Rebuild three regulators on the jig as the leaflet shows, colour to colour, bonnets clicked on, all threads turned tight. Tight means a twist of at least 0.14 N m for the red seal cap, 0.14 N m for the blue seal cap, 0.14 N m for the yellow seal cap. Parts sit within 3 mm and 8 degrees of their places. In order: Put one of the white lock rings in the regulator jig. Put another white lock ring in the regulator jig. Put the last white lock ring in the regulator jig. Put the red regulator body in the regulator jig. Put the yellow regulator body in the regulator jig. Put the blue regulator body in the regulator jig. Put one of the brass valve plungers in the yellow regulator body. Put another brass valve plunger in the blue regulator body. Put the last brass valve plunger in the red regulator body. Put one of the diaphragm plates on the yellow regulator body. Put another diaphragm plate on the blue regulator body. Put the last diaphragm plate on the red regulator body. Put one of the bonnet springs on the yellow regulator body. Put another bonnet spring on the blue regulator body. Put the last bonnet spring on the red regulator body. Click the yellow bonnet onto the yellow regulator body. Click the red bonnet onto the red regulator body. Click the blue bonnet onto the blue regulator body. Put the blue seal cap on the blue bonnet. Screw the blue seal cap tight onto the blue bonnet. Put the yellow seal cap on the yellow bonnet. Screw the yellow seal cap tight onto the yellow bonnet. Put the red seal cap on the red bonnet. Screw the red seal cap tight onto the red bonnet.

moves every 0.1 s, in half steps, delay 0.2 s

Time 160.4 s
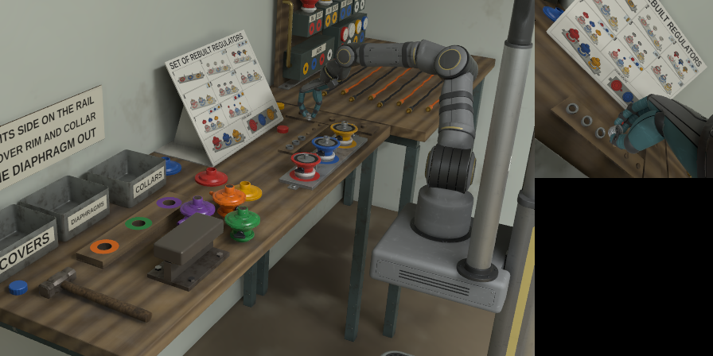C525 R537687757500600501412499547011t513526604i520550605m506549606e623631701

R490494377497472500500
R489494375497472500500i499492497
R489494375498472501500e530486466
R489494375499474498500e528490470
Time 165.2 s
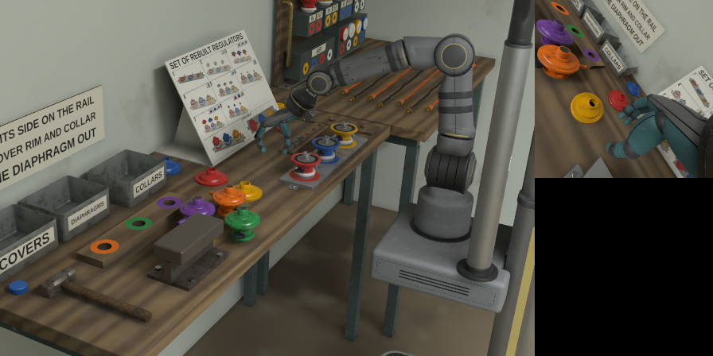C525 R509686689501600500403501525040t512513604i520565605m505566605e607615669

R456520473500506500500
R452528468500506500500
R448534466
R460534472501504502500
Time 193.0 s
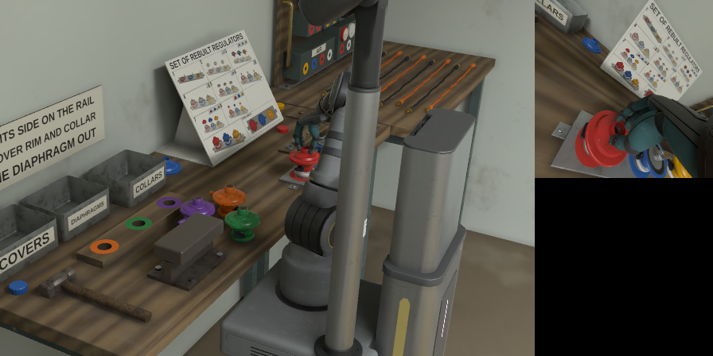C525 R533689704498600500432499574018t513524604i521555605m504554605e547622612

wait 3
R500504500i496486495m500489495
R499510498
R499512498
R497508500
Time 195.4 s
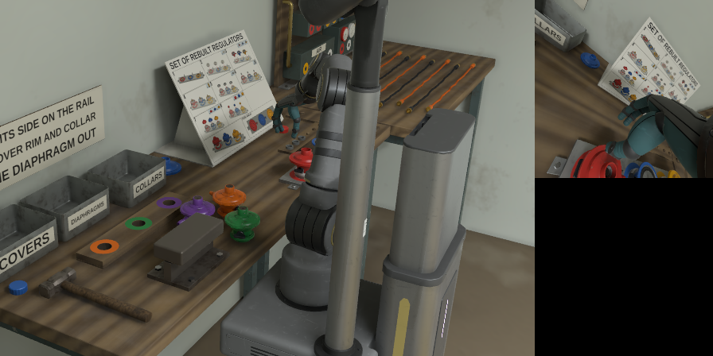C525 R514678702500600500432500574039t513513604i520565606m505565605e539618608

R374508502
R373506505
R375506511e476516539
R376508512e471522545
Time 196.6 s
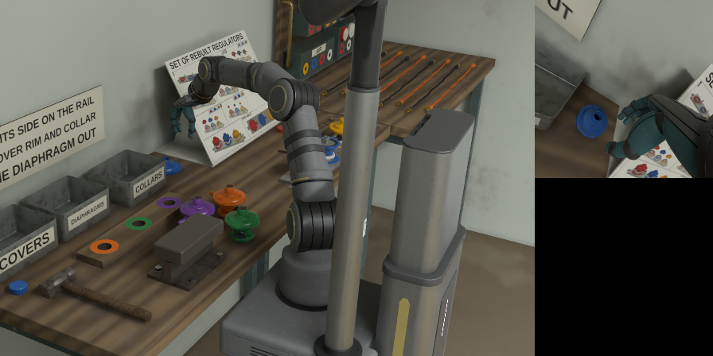C525 R449685710500600499432501574040t513513604i520565606m506566605e515634630

R469550512
R485538506
R497520502
hold
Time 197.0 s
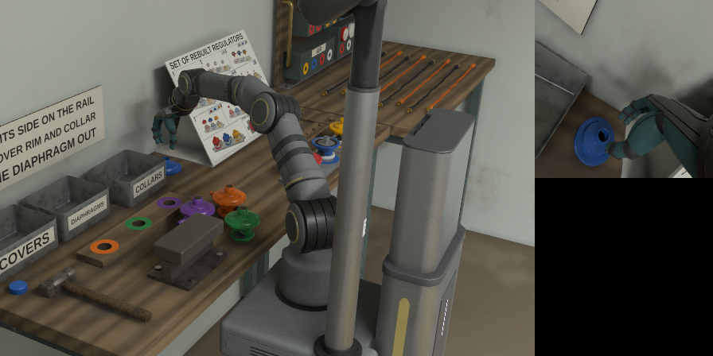C525 R441694713500600500432500574040t513513604i520565606m506566605e509641634

hold
R500500500
hold
R500504500
R500520500
R500538497
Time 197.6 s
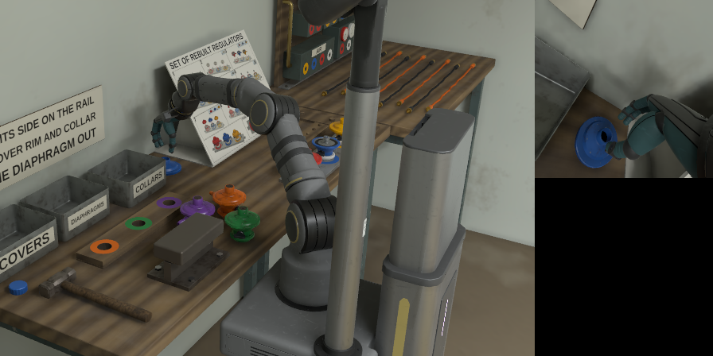C525 R441695713500600500432500574040t513513604i520565606m506566605e509641634

R500546497
R502540499
R500526500
R500514500
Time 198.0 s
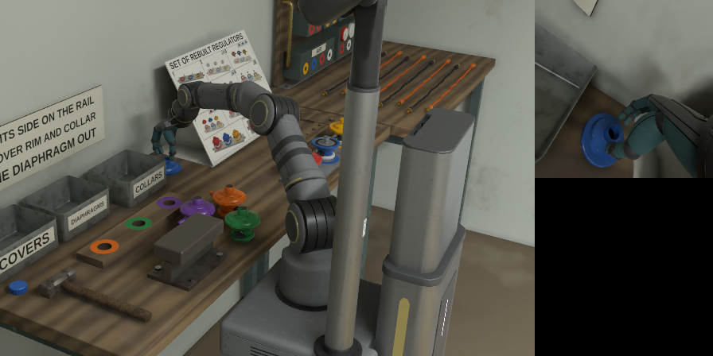C525 R441702712500600500432500574040t513513604i520565606m506566605e509642634

hold
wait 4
Rt500505500i500494500m500495500
R500500500
Ri500494500
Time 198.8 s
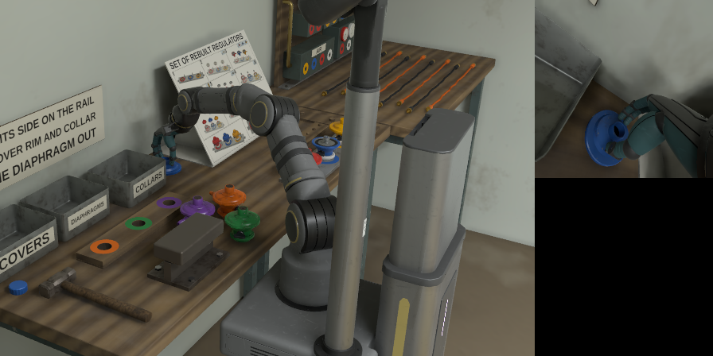C525 R441704712500600500432500574039t513513604i520565606m506566605e509643635

Rt500504500i500494500m500495500
Rt500504500i500494500
Ri500494500m500495500
Rt500504500i500494499m500495500
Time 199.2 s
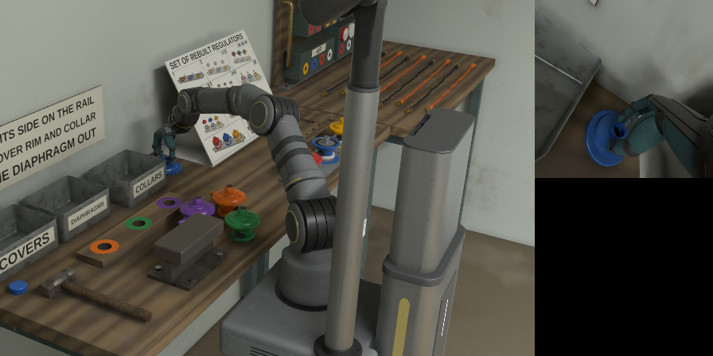C525 R441704712500600500432500574025t513519604i520556606m505558605e509643635

Rt500499500i500499499m500495500
Rm500495500
Rt500506499i500496499m500499499
Rt501517496i499491498m500495498
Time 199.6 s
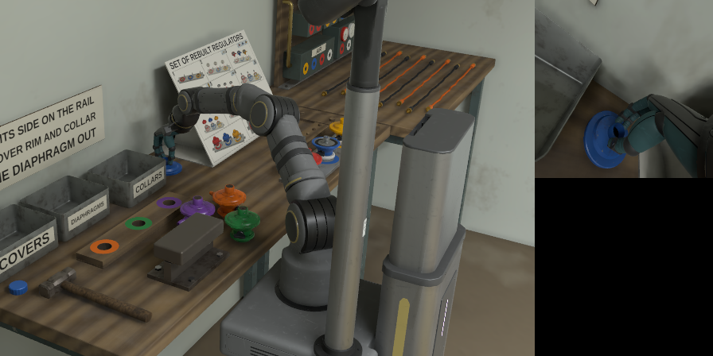C525 R441704712500600500432500574023t513519605i520554605m506554605e509643635

Rt501518495
R500492500t502519495i498491497m499493497
R500476500t502519495i498490497m499492497
R505454497500502500500
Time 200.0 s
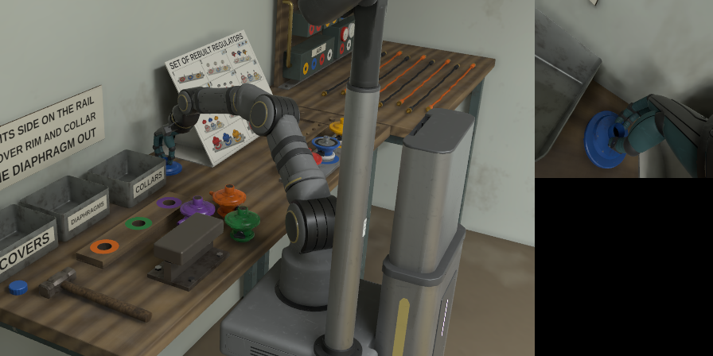C525 R441704712500600500432500574019t512521604i520553605m506554605e509643635

R516430491500504500500
R534416483500508500500t503519494i498488496m500492496
R557410474500510500500t503522492i498487495m500490495
R579420466500512500500t503524491i498486495m500489495
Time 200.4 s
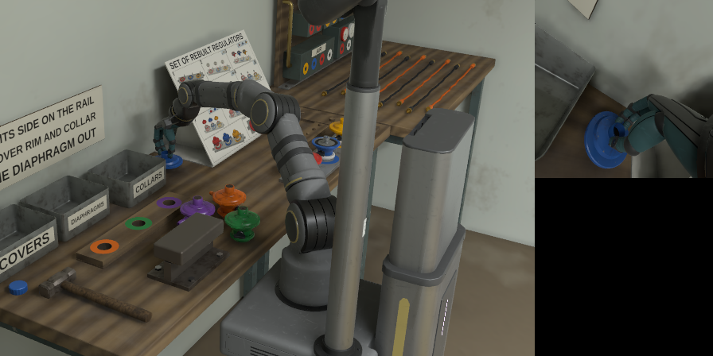C525 R444694711500600500434500575019t512522604i520553606m505554605e511638632

R596436458500514500500t503526490i498485494
R609458459500514500500
R618474462499516498500i497486495
R623488469499516498500
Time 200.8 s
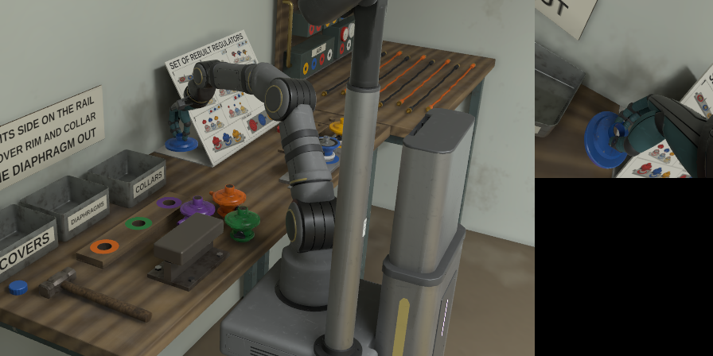C525 R457682705500600501439499579018t512522604i521552605m506554605e521625620

R624494478497518500500
R626496486497518500500
R625496496499518498500t505525491m499488495
R625496506499516498500
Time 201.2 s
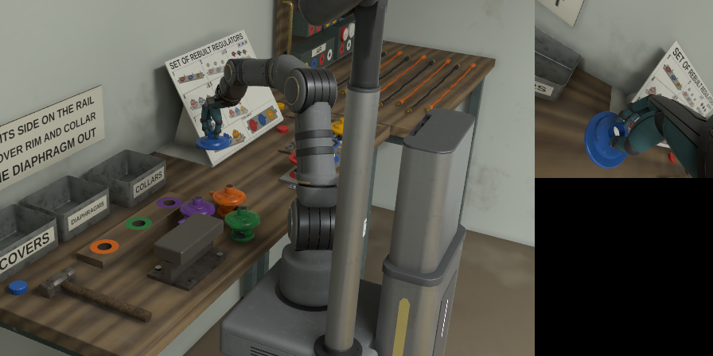C525 R478680700500600500448499585018t512523604i521553605m506554605e528618608

R625498516500518500500
R623496527500518500500
R620496537500518500500e528504512
R615496548499516498500i497485494
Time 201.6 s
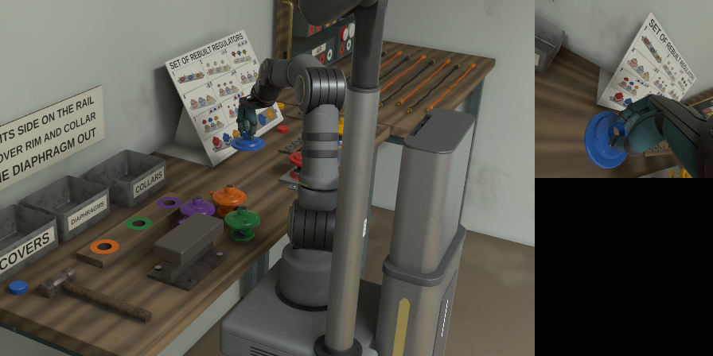C525 R501679701500600500457500590018t513522604i521553605m505554605e531617604

R612498557499516498500
R607498564500516500500
R603498571500516500500
R599500577500516500500
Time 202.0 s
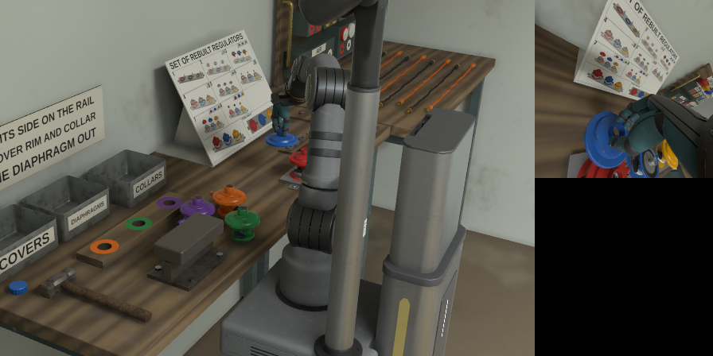C525 R524679711500600500468500595018t513522604i521553605m505553605e537619610

R593502581502514499500
R581506579502512499500
R567510573502510499500
R548514557
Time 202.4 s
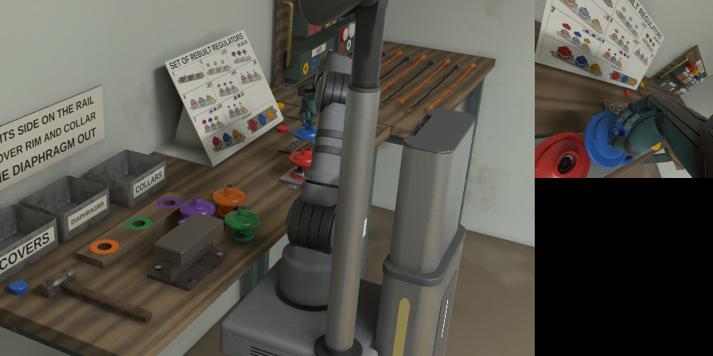C525 R539679723499600500475500597018t513522604i521553605m505553605e543627622

R531516537
R516512518502502499500
R506508508
hold
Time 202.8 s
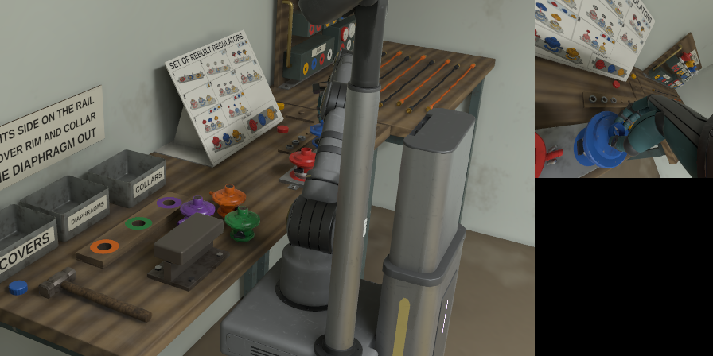C525 R548682732500600500479500598018t513522604i521553605m505553605e545634630

hold
R498500501
hold
hold
